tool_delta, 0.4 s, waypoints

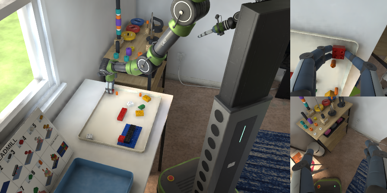R 449 838 1694, -33 69 65, 89 0 45, 126, tips 0 -75 146, 12 74 147, -12 74 147. L -180 1139 1459, 0 100 -3, 18 3 98, 29, tips 0 23 146, 12 -23 147, -12 -23 147. Base. Camera 1166, 2 63 78, 100 -4 0

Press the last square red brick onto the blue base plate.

R500500500500500500500 L500500500500500500482t500475488i500518493m500519493 B500500500
